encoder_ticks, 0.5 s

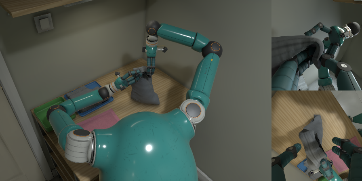R joints 140 76 -87 101 118 -99 -106, 469 -208 1079, 0 -1 -100, -95 30 0, 70, tips 0 -45 145, 12 43 147, -12 43 146. L joints 88 36 -71 87 -143 -48 21, 475 -148 1051, -12 -84 54, -23 55 80, 0, tips 0 8 146, 12 -7 147, -12 -6 147. Torso joints 394. Base. Camera -436 239 1820, 68 -28 -67, -35 -94 4
3644,2908,1059,3198,3394,918,845,70,0,-45,145,12,43,147,-12,43,146,3045,2461,1236,3042,423,1500,2291,0,0,8,146,12,-7,147,-12,-6,147,394,0,0,2048

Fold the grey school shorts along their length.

3646,2913,1064,3197,3399,917,842,71,0,-45,145,12,44,147,-12,43,146,3046,2461,1236,3042,423,1500,2290,0,0,-18,131,12,14,137,-12,15,137,394,0,0,2048
